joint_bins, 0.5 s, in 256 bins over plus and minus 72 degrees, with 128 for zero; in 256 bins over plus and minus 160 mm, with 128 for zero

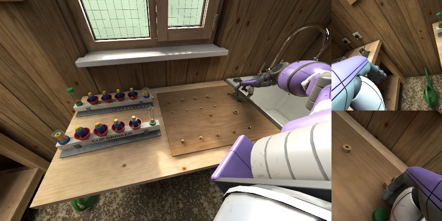R joints 140 104 -132 43 131 -48 -56, 244 -776 40, 0 1 -100, 94 -34 0, 42, tips 15 18 125, 24 75 125, 6 75 125, -10 40 66. L joints 127 89 -61 121 91 -92 32, 399 361 341, 0 0 -100, -100 0 0, 96, tips 15 12 123, 21 -106 124, 4 -106 125, -13 -107 122. Torso joints 428. Base. Head -44 44. Camera 147 -57 473, 52 -50 -70, -69 -72 0

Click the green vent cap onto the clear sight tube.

135 127 117 126 133 130 124 52 128 140 128 128 118 128 128 118 128 128 128 128 128 128 128 128 128 128 128 255 128 128 128 128 128 128 128 128 128 128 128 128 128 128 128 128 128 128
